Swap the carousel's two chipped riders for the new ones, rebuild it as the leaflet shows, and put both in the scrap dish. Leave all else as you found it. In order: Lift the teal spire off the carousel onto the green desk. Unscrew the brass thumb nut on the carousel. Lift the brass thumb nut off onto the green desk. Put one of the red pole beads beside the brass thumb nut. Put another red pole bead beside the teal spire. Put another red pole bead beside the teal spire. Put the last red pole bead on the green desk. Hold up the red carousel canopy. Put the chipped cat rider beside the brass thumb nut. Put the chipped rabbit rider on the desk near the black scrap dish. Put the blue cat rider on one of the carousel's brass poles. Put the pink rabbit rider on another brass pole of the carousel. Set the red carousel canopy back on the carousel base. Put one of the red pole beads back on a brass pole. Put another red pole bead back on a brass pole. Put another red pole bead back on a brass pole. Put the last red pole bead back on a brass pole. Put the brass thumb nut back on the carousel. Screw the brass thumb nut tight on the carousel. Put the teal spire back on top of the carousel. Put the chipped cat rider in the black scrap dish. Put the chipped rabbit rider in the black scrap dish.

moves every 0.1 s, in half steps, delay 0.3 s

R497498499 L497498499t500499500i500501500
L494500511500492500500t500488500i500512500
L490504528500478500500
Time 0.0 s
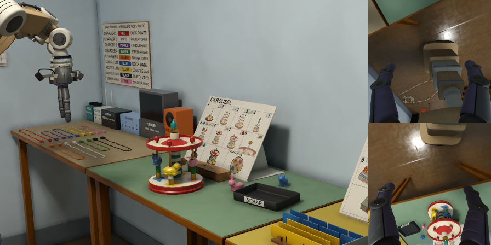C511 R404564657500600500474500596126t500426646i500574647e377487608 L384572723500600500527500404126t500575646i500426647e340491756

L486510549500464500500t500489500i500511500e486504534
L482514566500450500500t500493500i500510500e477502542
L480514571500444500500t500494500i500511500
L480512571502444499500t500495500i500511500
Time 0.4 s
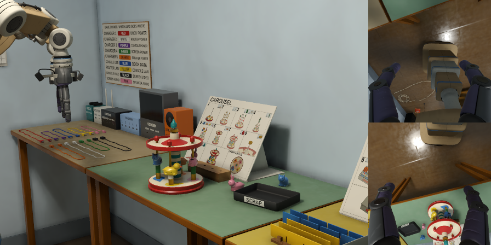C511 R404564657500600500474500596126t500426646i500574647e377487608 L383573728500600500538500407110t500564646i500437647e339492758

L482512562502454499500t500494500i500511500
L488508544500466500500t500493500i500511500
L492502523501480502500t500493500i500511500
L494500507t500492500i500511500
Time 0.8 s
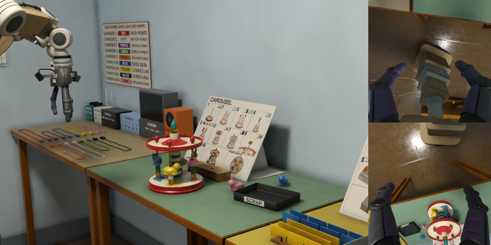C511 R404564657500600500474500596126t500426646i500574647e377487608 L379577745501600500574499433088t500555646i500451647e332494772

L497498499t500492500i500512500
Lt500492500i500512500
Lt500492500i500505500
Lt500489500i500506500
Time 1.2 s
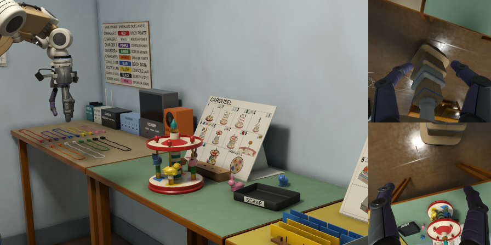C511 R404564657500600500474500596126t500426646i500574647e377487608 L378578748500600500580500440068t500547646i500462647e331495774

L497496497t500488500
L496494495t500495499i500510498
Lt500496500i500501500
Lt500497500i500499500
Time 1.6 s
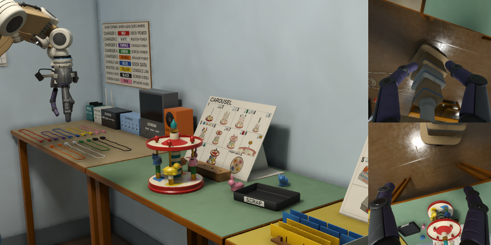C511 R404564657500600500474500596126t500426646i500574647e377487608 L378578748500600500580500440045t500533647i500472647e331495774

hold
hold
L497496497
R497488497e512504504 L497486497e506502504
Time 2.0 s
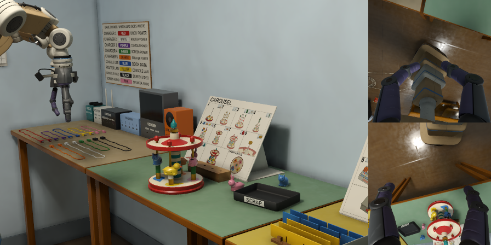C511 R404564657500600500474500596126t500426646i500574647e377487608 L378578748500600500580500440038t500529646i500474647e331495774

R497472497e523500503 L497472499e513500510
R497456499e524490505 L499458498e515492511
R497450499e514478507 L498450496e514484507
R498448496e503466507 L498446496e510474502
R497456497e500464506 L497454497e506468498
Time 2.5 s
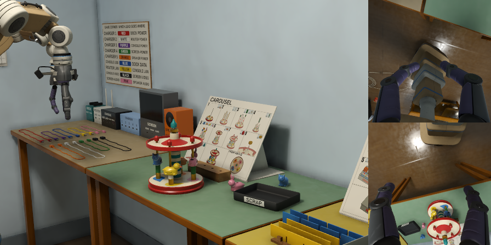C511 R404561657500600500473500596126t500426646i500574647e379487608 L378575748500600500580500440038t500528646i500473647e332495775

R497460497e500464506 L497460497e505464496
R497470499e504468505 L499470498e506468498
R499484498e505482502 L499484498e506480500
hold
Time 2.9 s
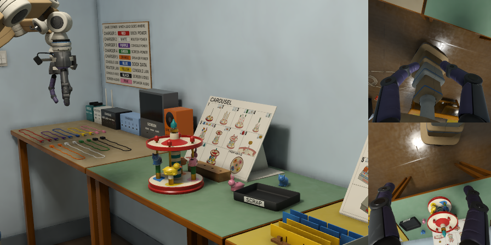C511 R404551657500600500474500596126t500426646i500574647e381479608 L378564748500600500580500440038t500528646i500473647e333489776

hold
R497496497
hold
hold
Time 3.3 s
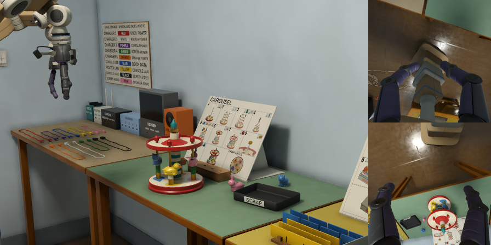C511 R404547658500600500474500596126t500426646i500574647e382475608 L378561748500600500580500440038t500528646i500473647e334484776

B502499500
B506496500
B510492500
B514489500
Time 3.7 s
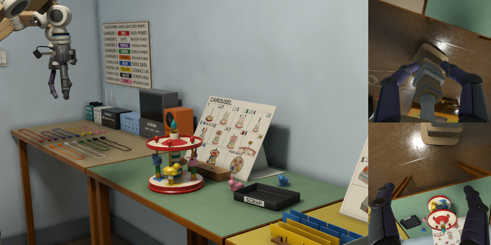C511 R404547657500600500474500596126t500426646i500574647e382475608 L378560748500600500580500440038t500528646i500473647e334484776

B518487499
B522483499
B525481499
B529478499
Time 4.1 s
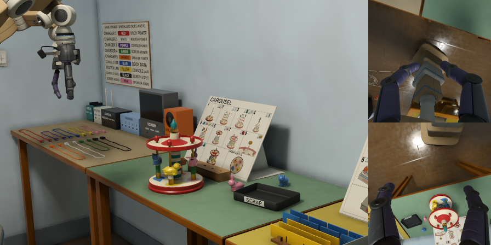C511 R410547655500600500474500596126t500426646i500574647e389475605 L384560746500600500580500440038t500528646i500473647e342484773

B533476499
B536474500
B538471499
B539471499
